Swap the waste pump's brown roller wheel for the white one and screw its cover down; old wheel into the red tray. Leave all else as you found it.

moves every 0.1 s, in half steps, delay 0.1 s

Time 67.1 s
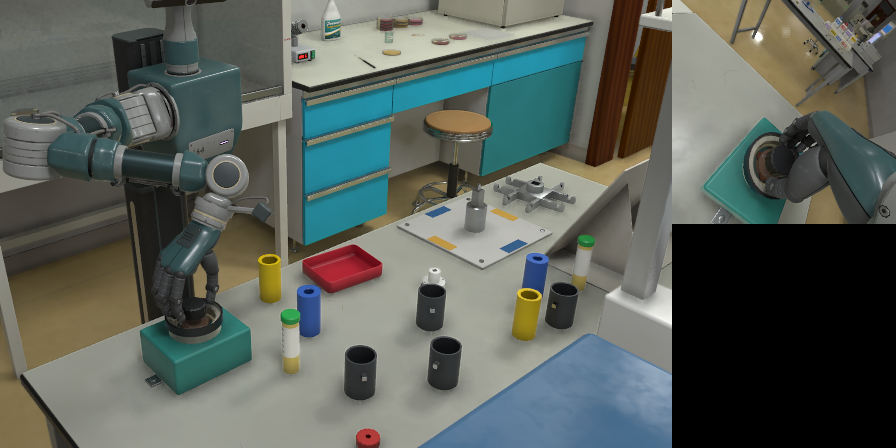C527 R443670512500600500421500439052t515513624i521580626m504580626r488580622l472582609e384609539

R498496501500614500500e565482500
R496498501500614500500e552492501
R496498501500612500500e539496502
R497500503500610500500
R499498503499612498500e507512497
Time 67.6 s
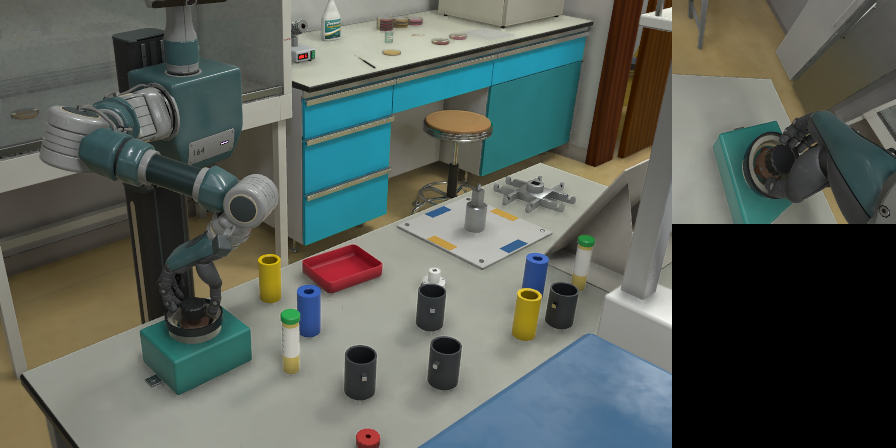C527 R442670512500600500407500536052t515513624i521580626m504580626r488580622l472582609e396607539

R497500503499612498500
R497498503499612498500
R498498505502612499500
R498498505502610499500
R498498505500602500500
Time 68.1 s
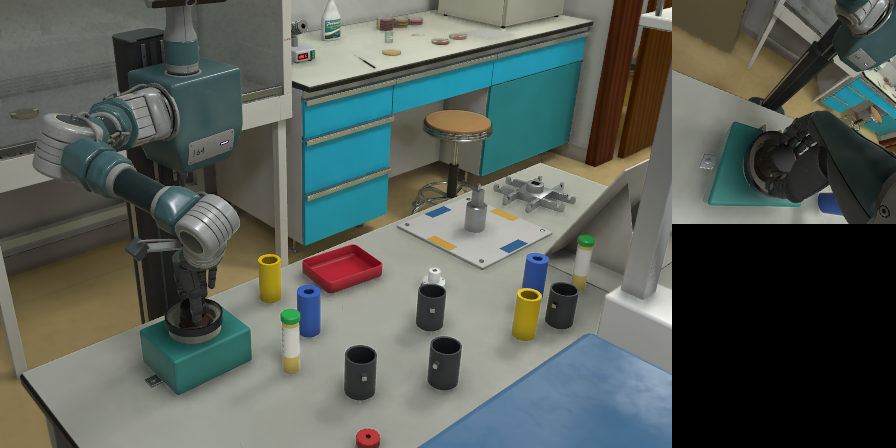C527 R442670512500600500491500600052t515513624i521580626m504580626r488580622l472582609e387611538

R498498507499588498500
R500498506499554498500
hold
R501500504500502500500
hold
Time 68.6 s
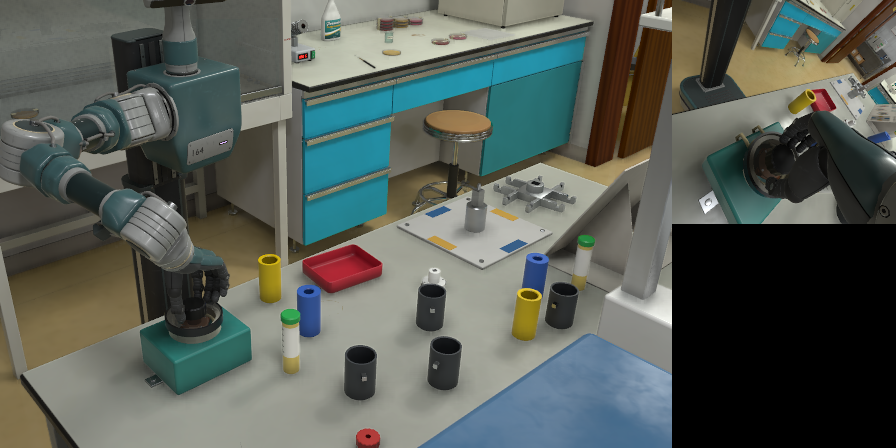C527 R442670512500600500533500595052t515513624i521580626m504580626r488580622l472582609e376613539

hold
hold
hold
R499500503
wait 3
Rt500506500i500494500m500494500r500494500l500496500
Rt500511500i500488500m500488500r500489500l500490500
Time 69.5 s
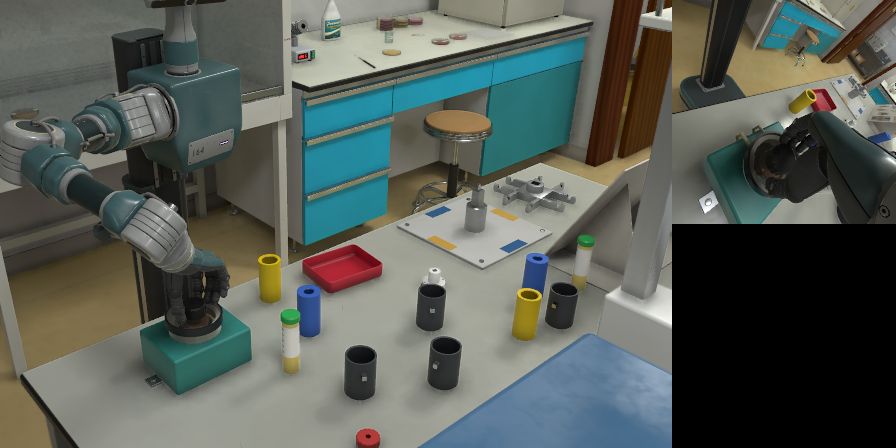C527 R442671512500600500532500595051t515514624i521580626m504580626r488580622l472582609e376613539

Rt499512500i500487500m500487500r500488500l500489500
Rt499511500i500486500m500487500r500487500l500490500
R499498503t500504499i500495499m500498499r500495500l500494500
Rt502518495i500489496m501496497
Rt503531489i499484494m501493496
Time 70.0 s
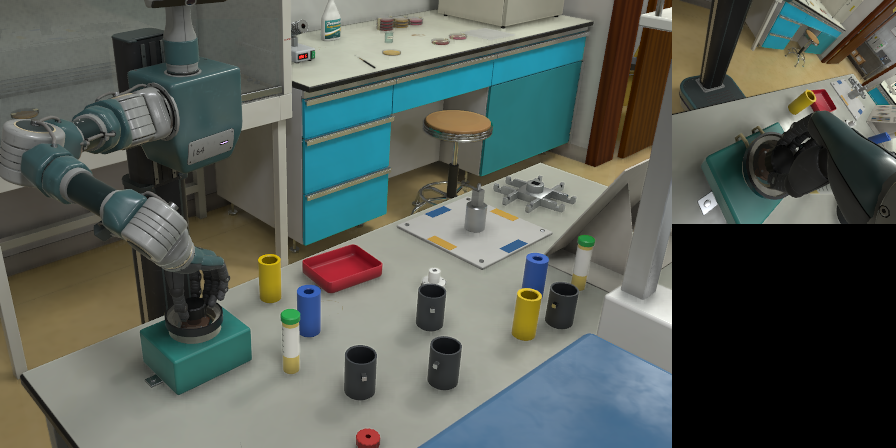C527 R442670513500600500532499595035t515520625i521570627m503571627r488564622l472568610e376613539

Rt503533488i499481494m501490496
R499498503498486501500t503533488i499478493m500487496r500499500l500498500
R500496504498462501500t503532489i499477493r500498500l500497500
R499496503498434501500
R501498502500410500500
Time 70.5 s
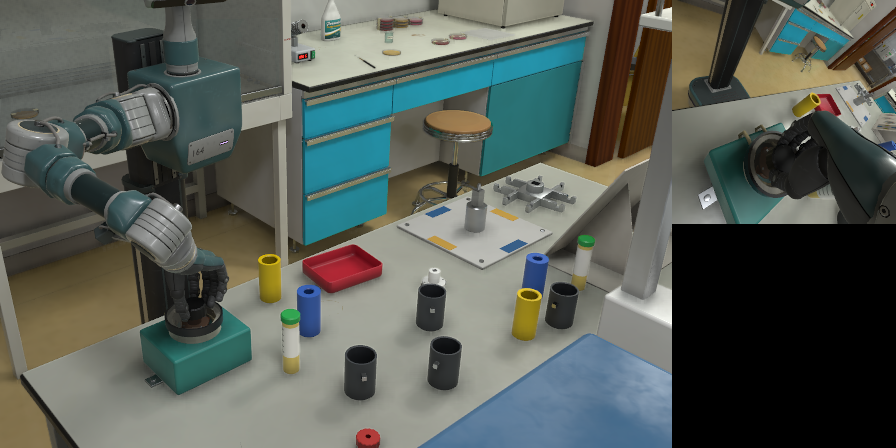C527 R441671512500600500515500599033t515523624i521571626m503571626r488564622l472565610e382612538

R501498502500398500500e574488497
R501498502498394501500
R499496503498392501500
R500498504498392501500e532478505
R501498504498392501500
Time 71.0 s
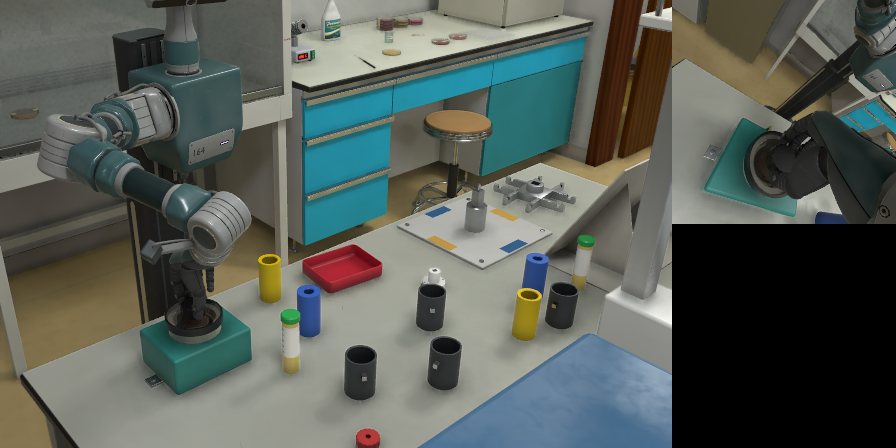C527 R442670512501600500429500571033t516523624i521570626m503571626r488563622l472565610e395608538

R500496504498392501500
R499498503501394502500e484484504
R499498503501394502500
R500496504500394500500
R500498504499394498500e445490507
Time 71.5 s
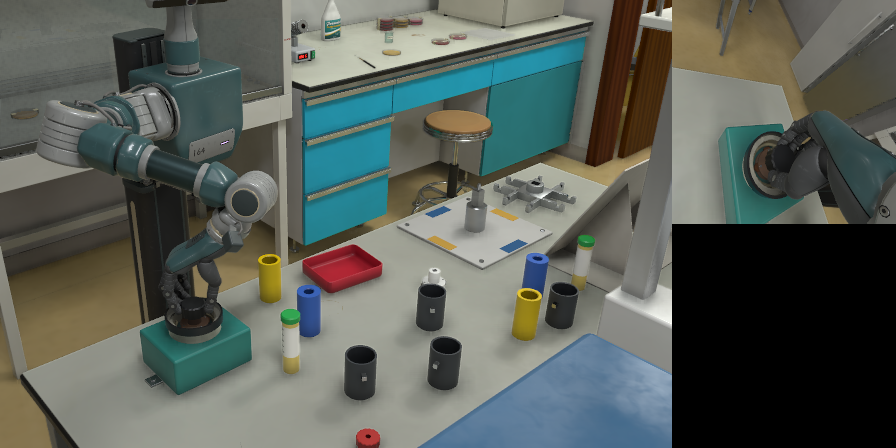C527 R442670512500600501402500481033t516523624i521570626m503570626r488563622l472565610e390604540

R500498504500392500500
R500496504500392500500
R500498504500392500500t501534488i499479494m502490497
R500498504499394498500e397558513
R500498504499394498500
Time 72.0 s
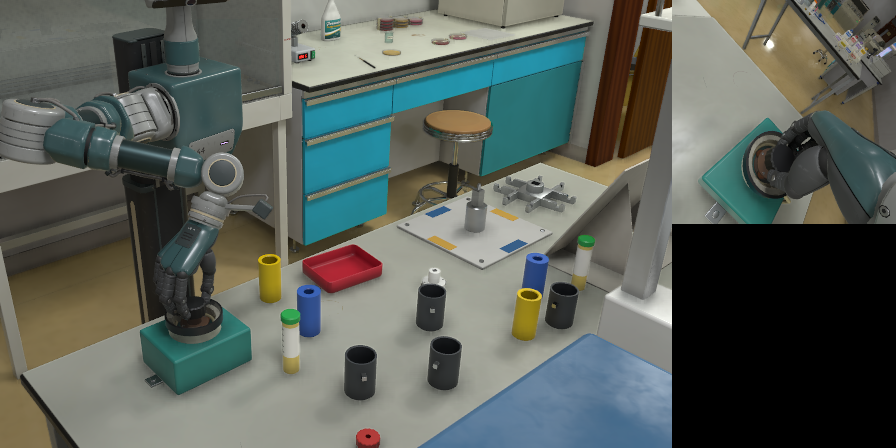C527 R443670512499600501460500408032t517523624i521571626m504570626r488563622l472565610e369608542

R500498504499392498500
R500496504499394498500
R498498505499396498500
R498498505499400498500t500533488i499478493m500489496
R498496505501410497500
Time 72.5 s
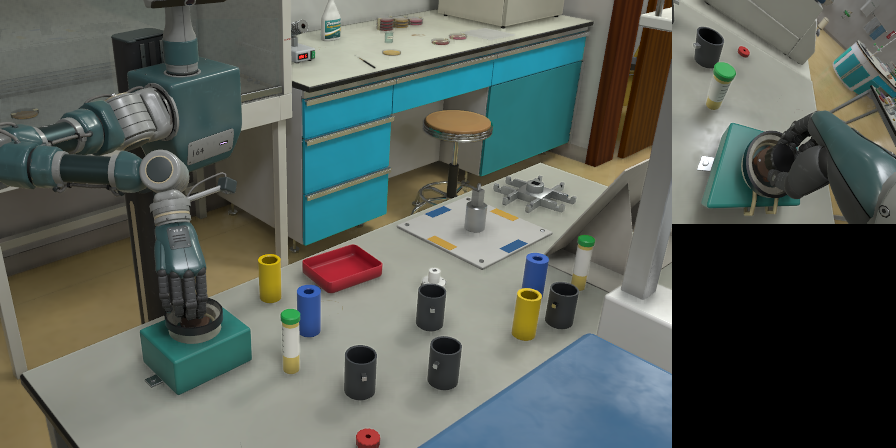C527 R442670513498600499559500419032t516524624i521571626m504571626r488563622l472565610e347623550

R499496503501432497500
R499496503501466497500
R499496503501490497500
hold
hold
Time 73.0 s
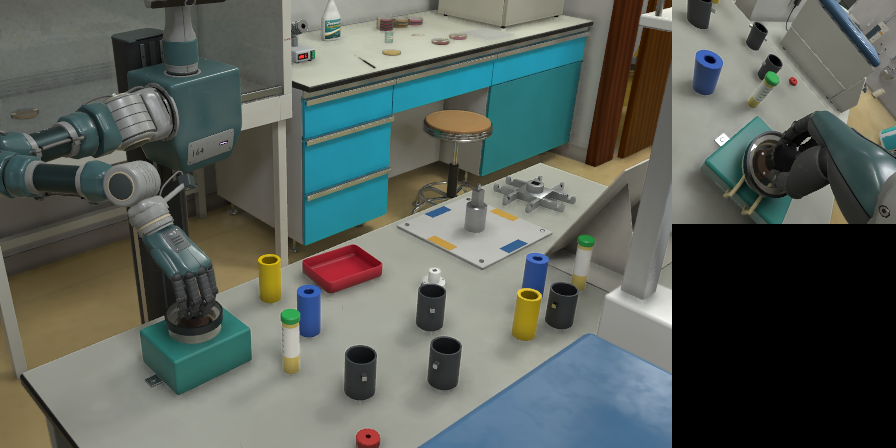C527 R442670513499600500581500441032t515524624i520571626m503571626r488563622l472565610e344625552

R501496502500504500500t500518495i500487497m501493498
R501496502500508500500t500502500i500499500m500499500
R501498502500512500500t500499500i500501500m500501500r500501500l500501500
R500498504500512500500t500499500i499502500m500502500r500502500l500502500
R500498504500512500500t500499500i499502500m500502500r500503500l500503500
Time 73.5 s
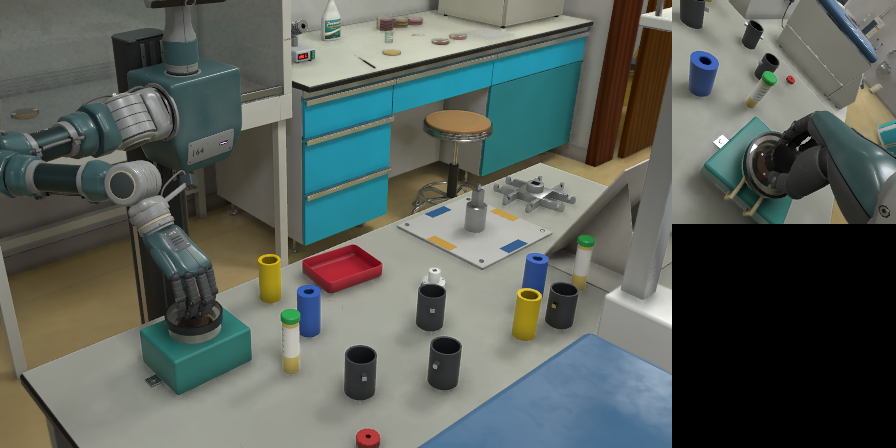C527 R442670513500600500577500436037t515521625i521573626m503572626r488564622l472565610e344625552

R499498503500516500500t500499500i500502500m500502500r500503500l500503500
R501498502500540500500t500493499i500507499m500506499r500511500l500511500
R501500502500570500500t500492499i500508499m500507499r500511500l500513500
R503500503500592500500t500494500i500505499r500512500l501512499
R503500503500606500500t500498501i500501500m501502500
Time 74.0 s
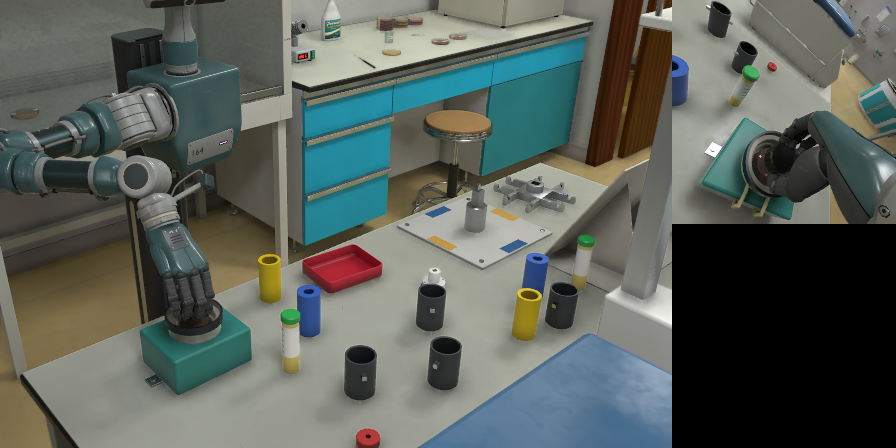C527 R442670513500600501539501408052t515513624i520581625m503580625r488577622l472580609e350621548

R503498501500612500500l500503500
R500498500500614500500t500501500i501499500e600452465
R500498500501612502500e605450471
R500496500501612502500
R499500503501614502500e595476484
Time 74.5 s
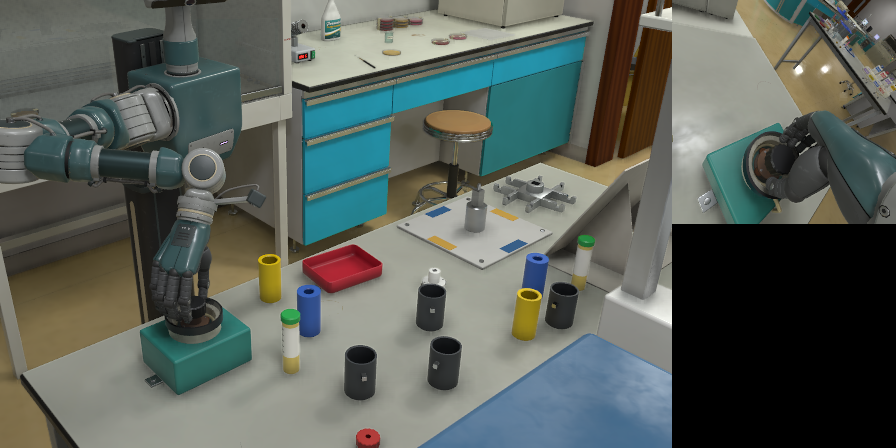C527 R443670512501600500443501418051t515514624i521580625m504580626r488581622l472583609e375610540

R496500501501614502500
R496498501500612500500e573486495
R497498503502612499500e565480500
R499496503500612500500e555486502
R499498503500612500500e541498501
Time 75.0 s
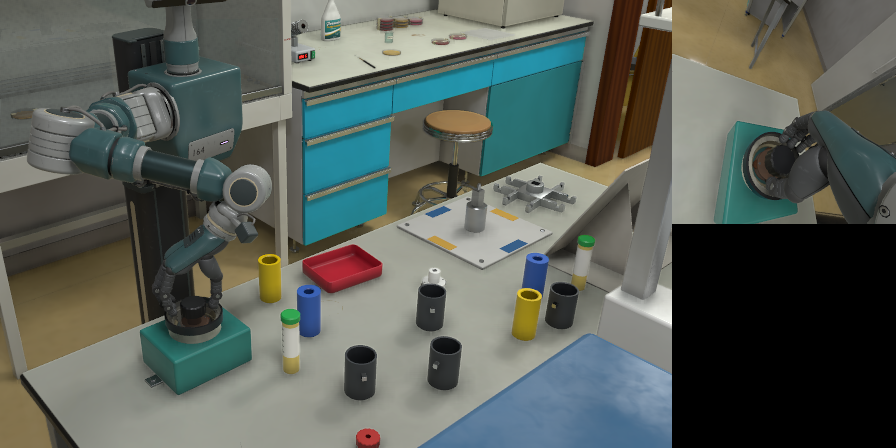C527 R442670512500600500400500506051t515514624i521580625m504580626r488581622l472583609e393606539

R496500501500612500500
R496498501500612500500e507512497
R497498503500612500500
R498498505499612498500
R498500505499612498500
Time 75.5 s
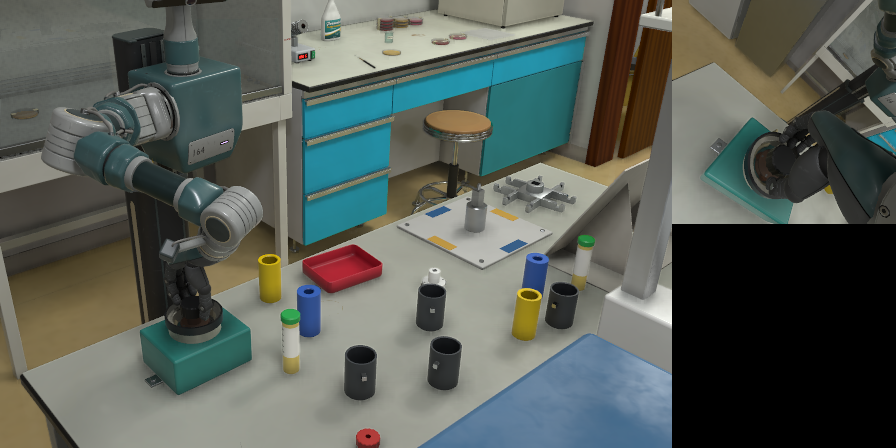C527 R442670512500600500444500583051t515514624i521580625m504580626r488581622l472583609e393609538

R498500505500610500500
R498498505500602500500
R500496506499588498500
R500496506499554498500
R500498504501520497500
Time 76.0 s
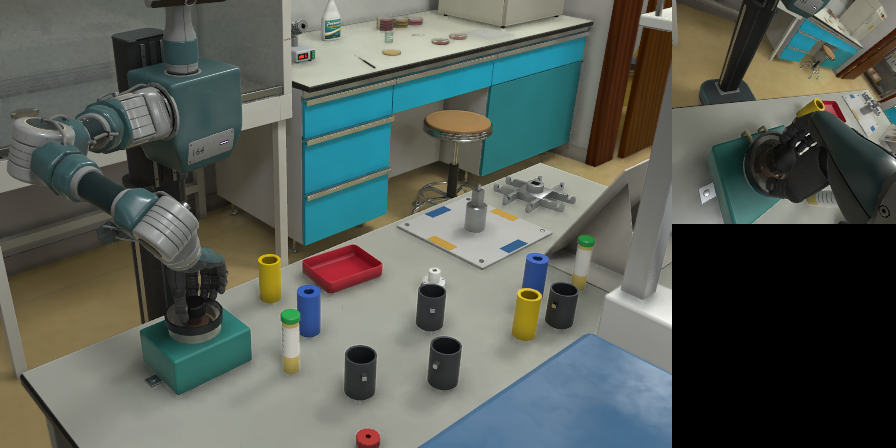C527 R441669512500600500532500595051t515514624i521580625m504580626r488581622l472583609e376612539

hold
R499500503500500500500
hold
hold
Rt500503500i500497500m500497500r500497500l500498500
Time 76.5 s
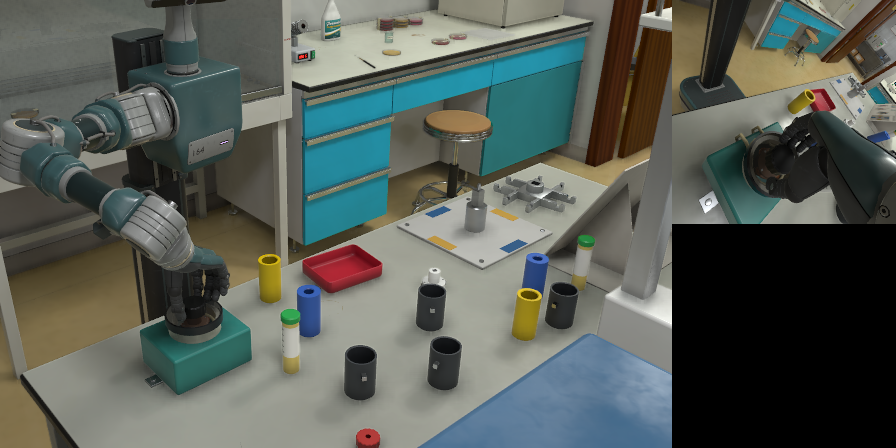C527 R441670512500600500533500594051t515514624i521580625m504580626r488581622l472583609e376612539

Rt500508500i500492500m500491500r500491500l500493500
Rt500512500i500488500m500488500r500488500l500489500
Rt500511500i500488500m500487500r500487500l500489500
Rt500510500i499501500m500500499r500488500l500489500
Rt501506498i499497499m500498498r500498499l500496500
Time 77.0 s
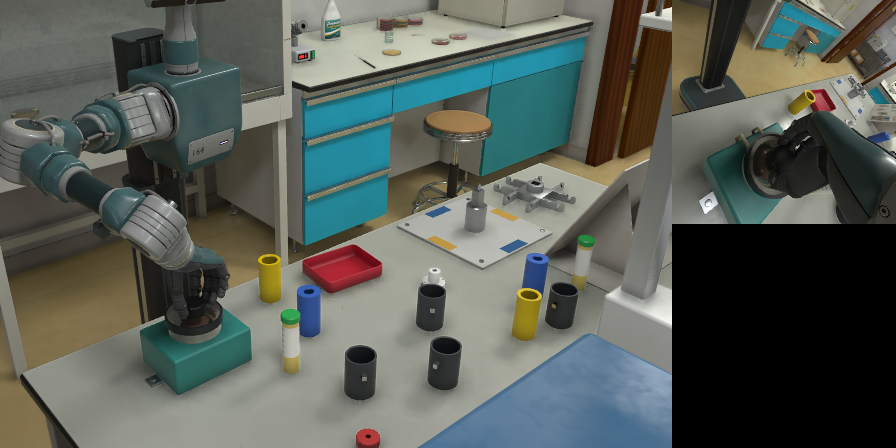C527 R441669513500600500533500594035t515522625i522572626m504571627r488567622l472570610e376612539

Rt502519494i499490497m500494497
Rt503528490i499481495m500488497r500503500
R501498504498496501500t503530489i499480494m500487496
R501498504498474501500t502530489i499479494m501487496r500499500l501499500
R501496502498448501500i499480495
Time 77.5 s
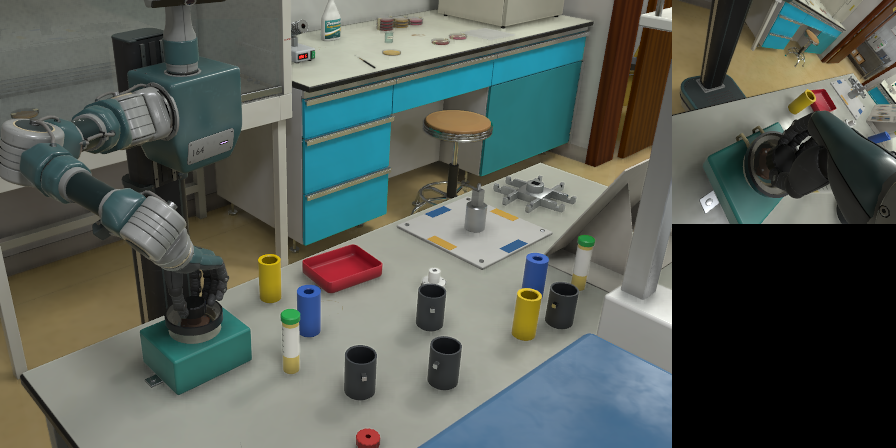C527 R441670512500600500530500595032t516525624i521572625m503572625r488566622l472568610e378612539

R501496502498420501500
R501496502498402501500e575490494
R501496504498394501500
R501496504498392501500e555482502
R501496504498392501500e539474506
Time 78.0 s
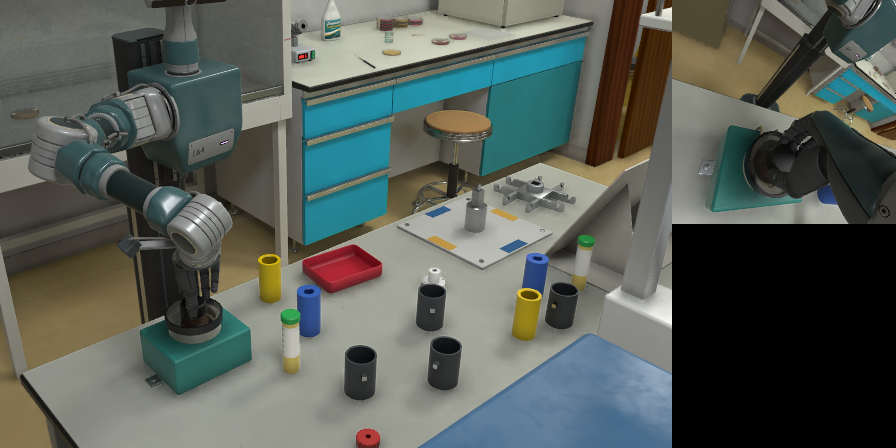C527 R442670512501600500453500588032t516525624i521572625m504572625r488565621l473567610e393609538

R500494504498392501500
R500494504498392501500
R500494504498392501500e491478506
R500494504498392501500t500531489i500481495
R500494504498392501500
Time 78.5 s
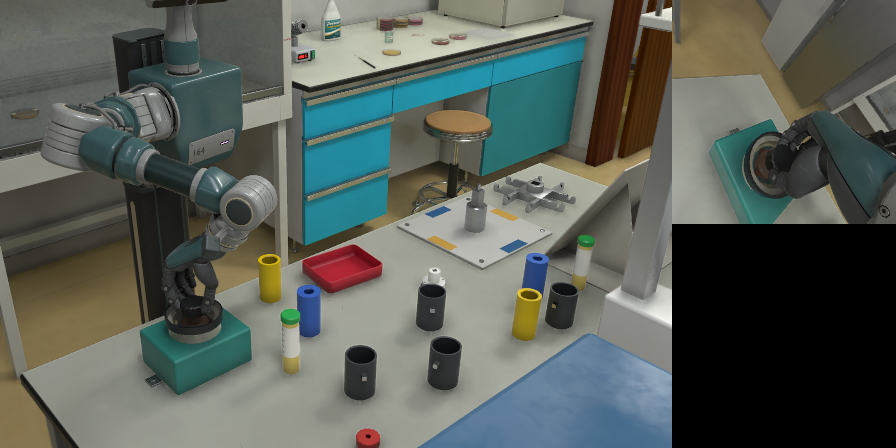C527 R442669512500600501401500511032t517524624i521571625m504571625r488565621l473567610e394603540

R500494504499392498500
R498494505499394498500e436492508
R498492505499394498500
R500494504500392500500
R500494506499390498500t499532488m500489497e399548510
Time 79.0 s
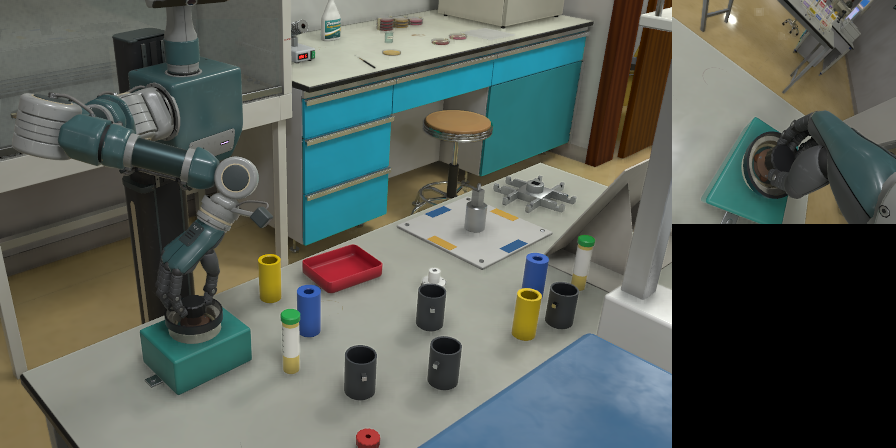C527 R443669512499600501443501418032t516524624i522571625m504571625r488565621l473567610e377603541

R498494505499392498500e392570515
R498492505499392498500
R498492505499392498500
R498494505499392498500
R497492503501394497500
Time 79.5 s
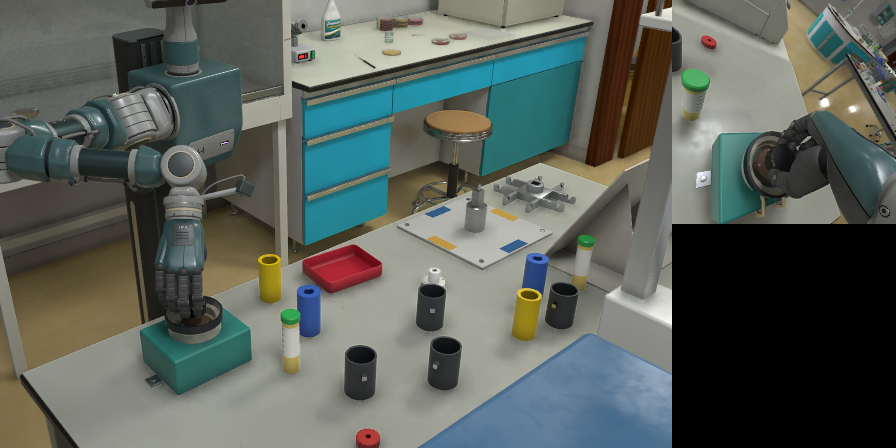C527 R443669513498600501526501404032t516525624i522571625m504572626r488565621l473567610e352619547

R497492503501402497500
R497494503500418496500
R499498503499450496500t501530489m501486495
hold
hold
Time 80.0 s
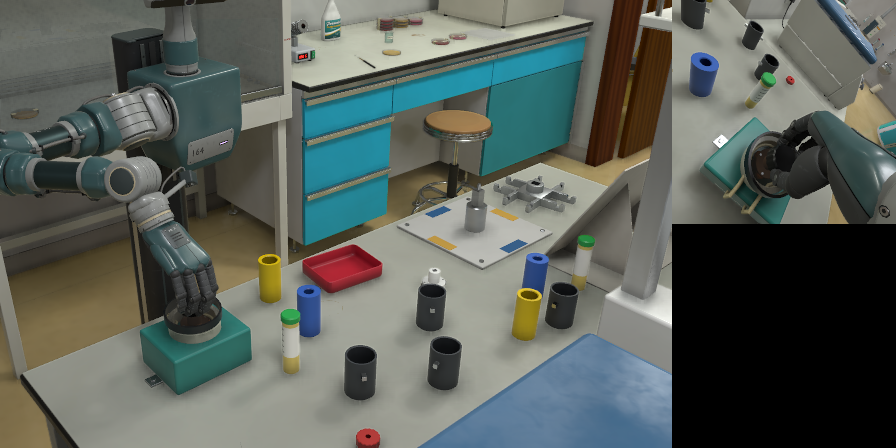C527 R442668513499600499581501442032t514525624i522571626m504573626r488565621l473567610e344625552

hold
R499486503t501526491i498483495m500487496
R497474503t501523493i498485496m500488496
R487464499500502500500t501521493m500489496
R472466494502504499500t501520494i499486496
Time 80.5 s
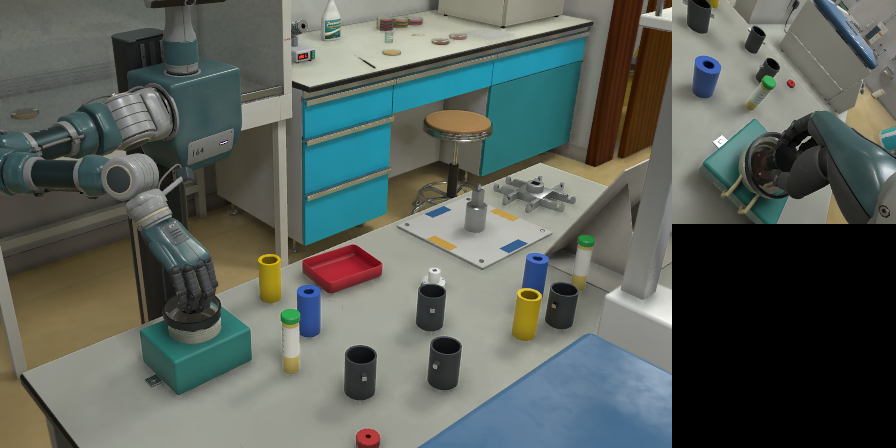C527 R441664513499600500581500441032t514525624i521571625m504572626r488565621l473567610e343625552

R444478483500508500500t501520495i499487497m501490497
R421492475500512500500t501519495i499488497
R404500469500516500500m501491497e458550540
R396504466500518500500e457558545
R401518468500520500500i500489497
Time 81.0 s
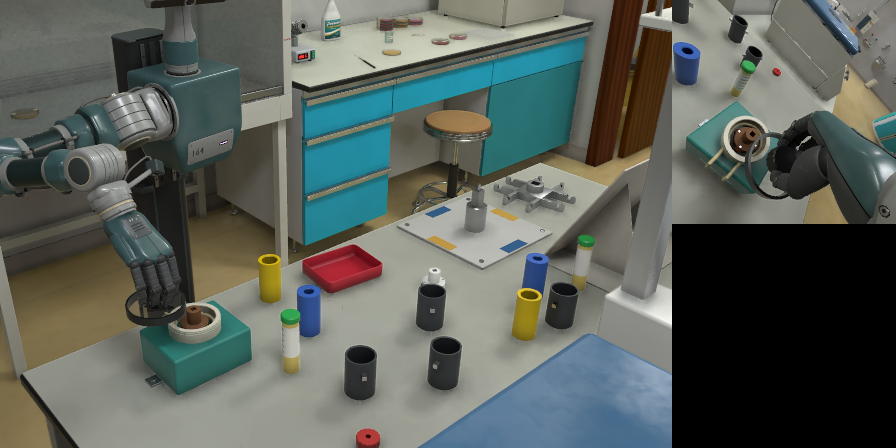C527 R420662505500600500573500432033t513524624i521571625m504572626r488565621l473567610e334636561

R412534473500520500500m501492498
R434560479501518502500t502519496
R454580486499516503500i499489498e477530535
R476592494498516501500e486522525
R493588498500514500500e487498516
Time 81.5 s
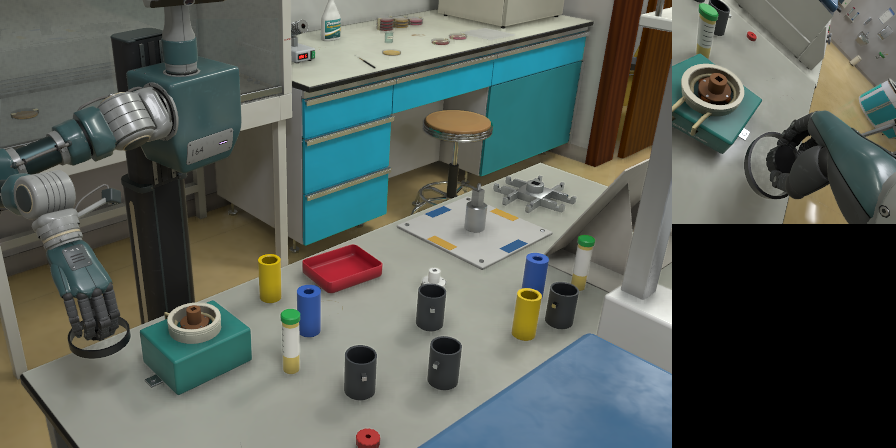C527 R405676499500600500563500422033t514524624i522571625m504572626r488565621l473567610e327644570

R501570502500508500500e491480506
R501550504500504500500e496476500
R501532504e497482499
R501522504498502501500e499488498
R501512502e501494497
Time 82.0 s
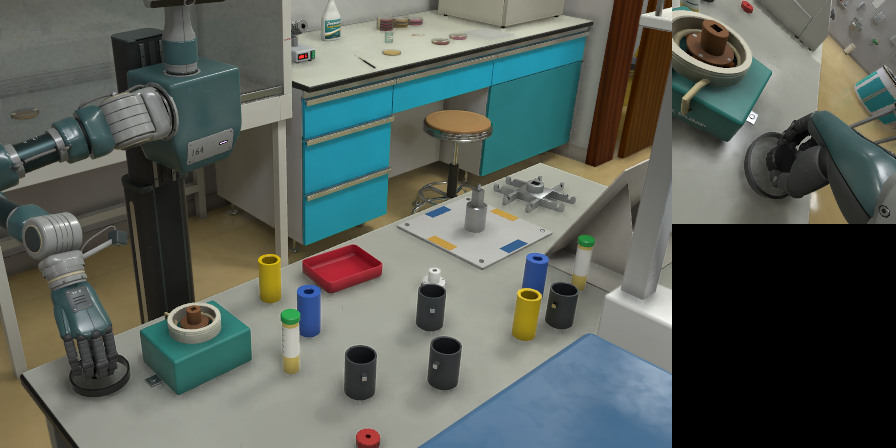C527 R405691499500600501558501418033t514524624i522571626m504572626r488565621l473567610e326640570

hold
R499502503
Rt503518495
Rt502514497i499492498m500494498
Rt500505499i500497499m500498499
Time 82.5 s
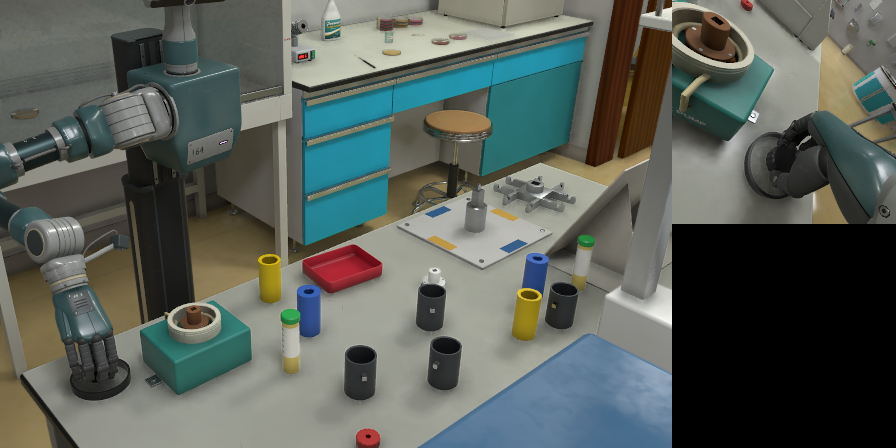C527 R405692499500600499557500418033t515524624i522571626m504572626r488565621l473567610e326639570

R500498504t499500500i500501500m500501500r500501500
Rt499499500i500501500m500501500r500502500l500502500
R501494502t499498500i500502500m500502500r500503500l500503500
R501482502t500498500i500502500m500502500r500503500l500504500
R501464502t500495500i500505500m500505500r500507500l500507500
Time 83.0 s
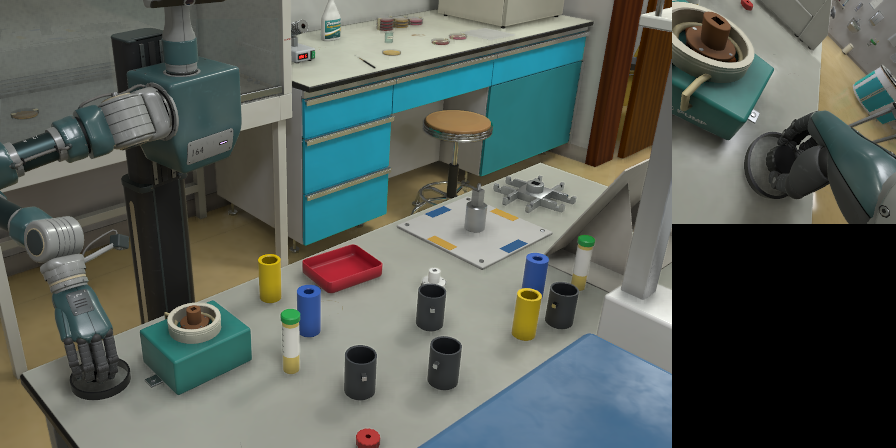C527 R404691499499600500557500418038t514521624i522574626m504574626r488568621l473569610e326639570

R503438503500496500500i499503500m500503500r500509500l500509500
R507414506500492500500i499501500m500501500
R521404511500488500500t501499500m500499500e514496481
R539408517500486500500t501500500
R565428524500484500500
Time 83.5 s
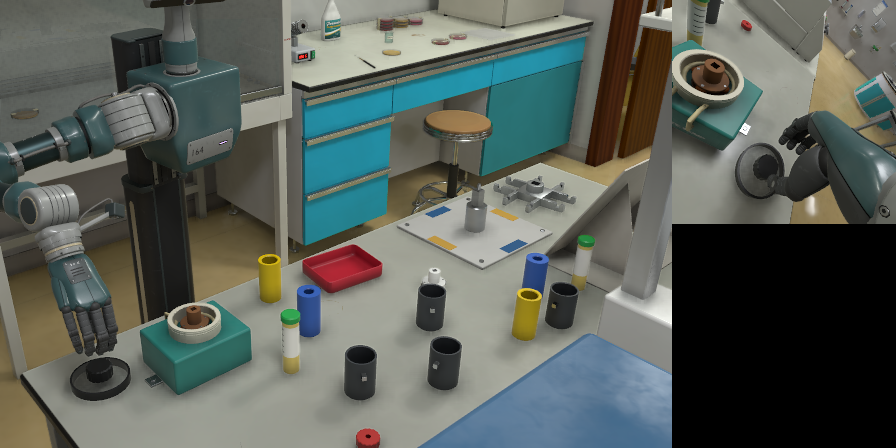C527 R409670501500600500564500423045t515517624i521576626m504577626r487577621l473578610e328638567

R588454532500482500500
R603478537500480500500
R606490540500482500500
R598498536500484500500
R584502533500488500500
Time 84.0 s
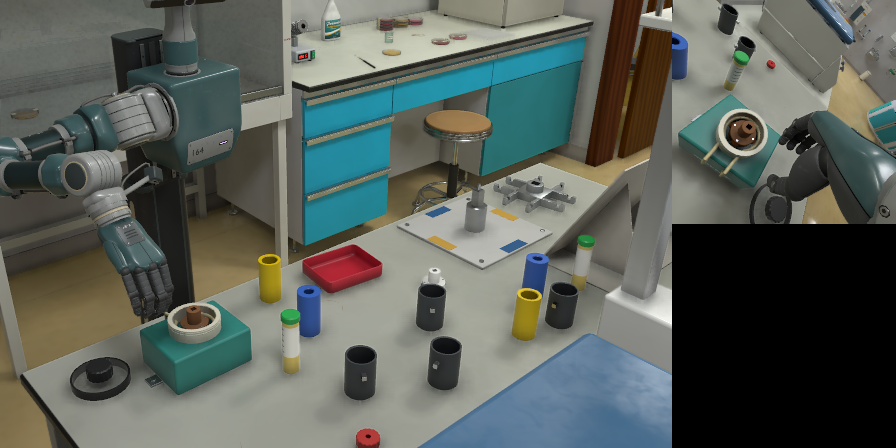C527 R434664510499600500575501434045t515517624i521576626m504577626r487577621l473578610e340628555

R559508524500492500500
R534514515
R512510508499498498500
hold
hold
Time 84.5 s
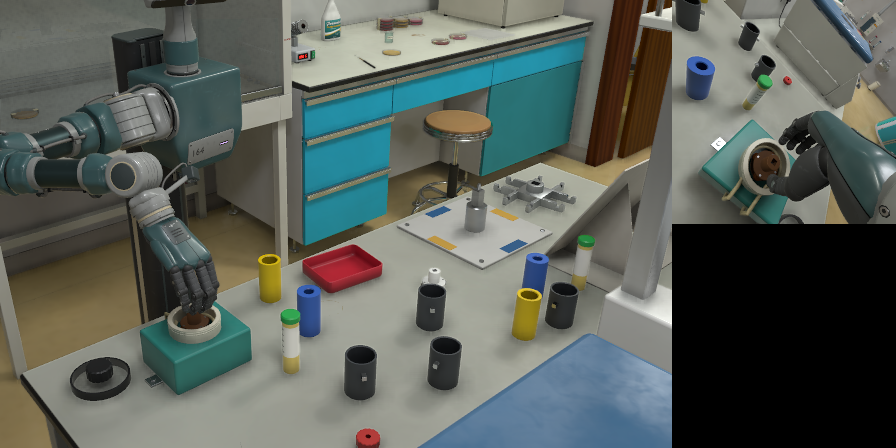C527 R442666513499600500578500437045t515517624i521576626m504577626r487577621l473578610e344625551

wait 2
R501498502
R503498501
R505498502
R503498503
hold
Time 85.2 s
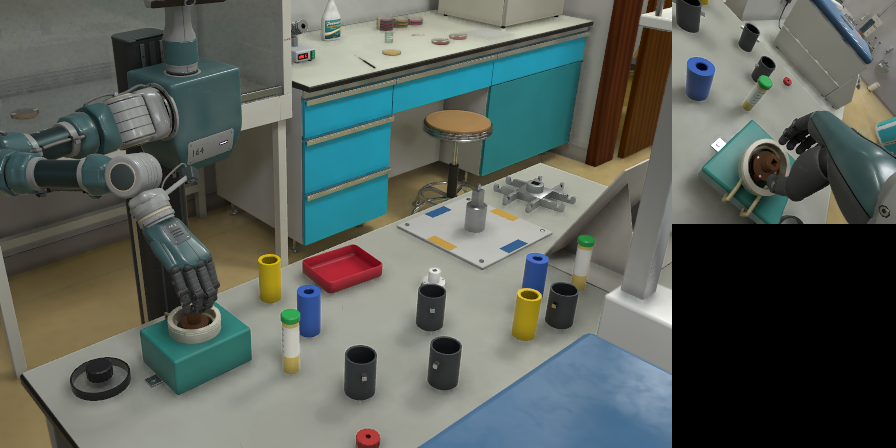C527 R443666513500600500578500437045t515517624i521576626m504577626r487577621l473578610e345625551

hold
R499508503t500505500i500495500m500494500r500495500l500497500
R499518503
R500526504t500505500i500495500m500494500r500495500l500497500
R500524504t500505500i500494500m500494500r500495500l500497500
R499520503t500504500i500494500m500494500r500495500l500497500
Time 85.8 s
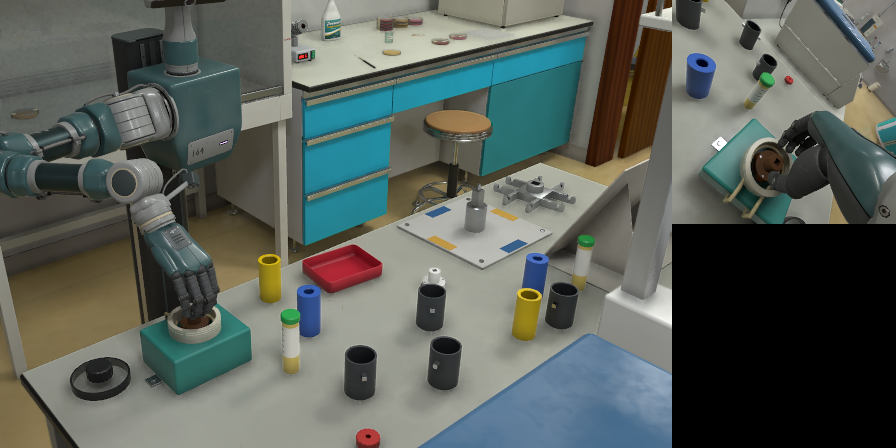C527 R443670513499600500578500437034t515522625i521571626m504570626r488571621l473575610e345626551

R499514503t500504500i500494500m500494500r500495500l500496500
R499508503t500505500i500494500m500494500r500495500l500496500
Rt500505500i500494500m500494500r500495500l500496500
Rt500505500i500494500m500494500r500495500l500495500
Rt500502499i500498499m500498499r500494500l500494500
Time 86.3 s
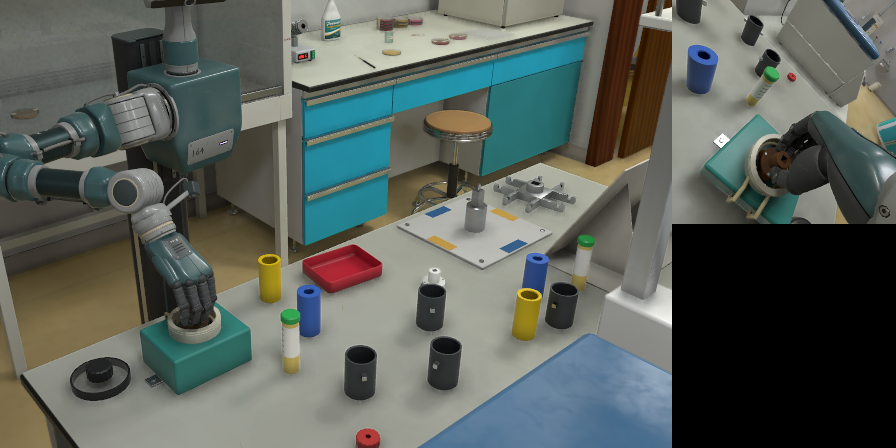C527 R443673513500600500578500437019t515528625i521562626m504561627r488563621l473568610e344626551

Rt501515495i500492497m500495497r500493500l500489500
Rt503529488i499486494m500492495
Rt504537483i499481492m500489495
Rt504535484m501489495
Ri499480492m501488495r500499500
